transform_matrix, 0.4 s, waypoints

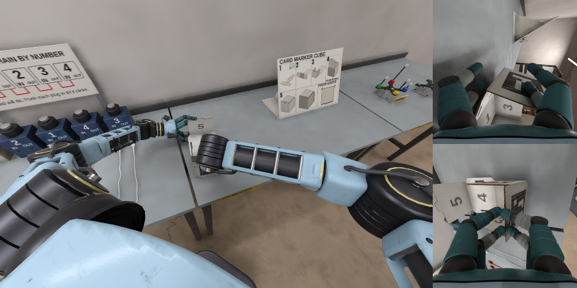R 387 228 128, 39 34 -86, -65 -56 -52, 0, tips 19 -12 131, 19 0 124, -19 10 130, -19 -6 130. L 534 405 67, 72 -65 -25, 17 -19 97, 71, tips 19 44 131, 19 -43 131, -19 -43 131, -19 44 131. Base. Head 30 50. Camera 119 41 601, 56 32 -77, 50 -87 0
right matrix: 0.653 -0.649 0.391 0.387 -0.757 -0.560 0.336 0.228 0.001 -0.515 -0.857 0.128; gripper: 0.000; thumb: 0.019 -0.012 0.131; index: 0.019 0.000 0.124; middle: -0.019 0.010 0.130; ring: -0.019 -0.006 0.130
left matrix: 0.676 0.169 0.718 0.534 0.737 -0.189 -0.649 0.405 0.026 0.967 -0.252 0.067; gripper: 0.071; thumb: 0.019 0.044 0.131; index: 0.019 -0.043 0.131; middle: -0.019 -0.043 0.131; ring: -0.019 0.044 0.131
base: 0.000 0.000 0.000
head: 0.523 0.872

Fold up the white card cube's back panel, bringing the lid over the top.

right matrix: 0.653 -0.651 0.387 0.387 -0.758 -0.559 0.336 0.228 -0.002 -0.513 -0.859 0.124; gripper: 0.005; thumb: 0.019 -0.010 0.130; index: 0.019 0.010 0.130; ring: -0.019 -0.004 0.129
left matrix: 0.621 -0.066 0.781 0.519 0.700 -0.401 -0.591 0.390 0.352 0.914 -0.203 0.084; gripper: 0.064; thumb: 0.019 0.040 0.131; index: 0.019 -0.039 0.131; middle: -0.019 -0.039 0.131; ring: -0.019 0.040 0.131
head: 0.522 0.872
